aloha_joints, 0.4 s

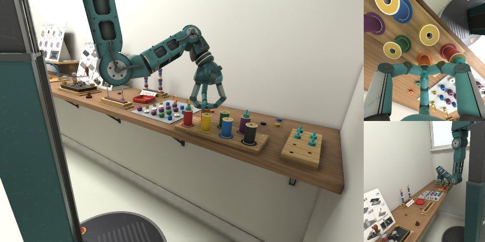R joints 0 -1 118 -32 -91 -134, 402 -58 67, 1 -1 -100, -58 81 -1, 13, tips 0 -15 135, 13 8 136, -12 7 135. Torso joints 715. Base. Camera 12 -619 278, 43 83 -36, 89 -46 3
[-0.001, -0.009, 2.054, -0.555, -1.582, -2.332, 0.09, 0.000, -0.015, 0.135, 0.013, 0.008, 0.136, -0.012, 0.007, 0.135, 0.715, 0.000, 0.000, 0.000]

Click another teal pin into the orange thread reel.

[-0.001, -0.006, 2.069, -0.554, -1.599, -2.342, 0.00, 0.000, -0.007, 0.130, 0.003, -0.001, 0.128, -0.002, 0.001, 0.128, 0.715, 0.000, 0.000, 0.000]
